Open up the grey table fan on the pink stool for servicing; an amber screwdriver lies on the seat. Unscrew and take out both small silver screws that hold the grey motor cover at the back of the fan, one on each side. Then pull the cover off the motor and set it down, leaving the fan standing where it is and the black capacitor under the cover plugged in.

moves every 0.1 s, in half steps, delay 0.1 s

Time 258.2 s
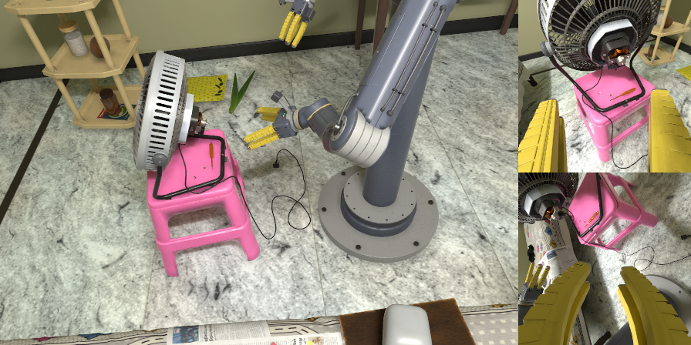C548 R509712601450570450537570561041e614654669 L474722491413539530532499595110e537653401

L500500500
hold
hold
hold
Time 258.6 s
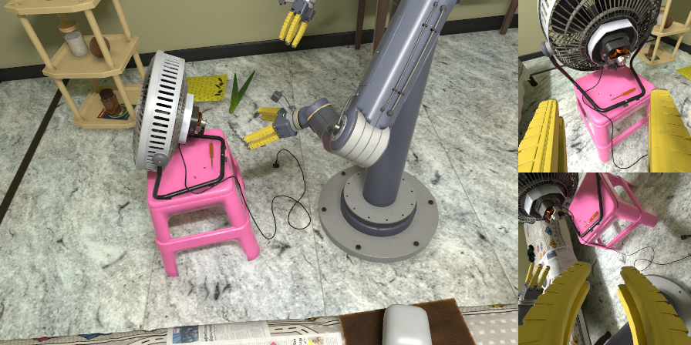C548 R509712600450570450537570561041e614654669 L474722491413539530532499595110e537653401

hold
hold
hold
hold
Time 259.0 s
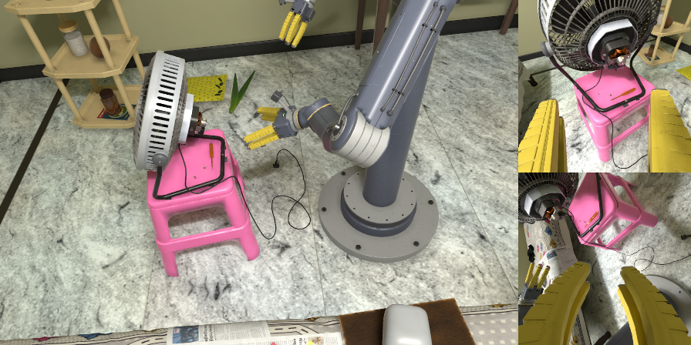C548 R509712601450570450537570561041e614654669 L474722491413539530532499595110e537653401

done
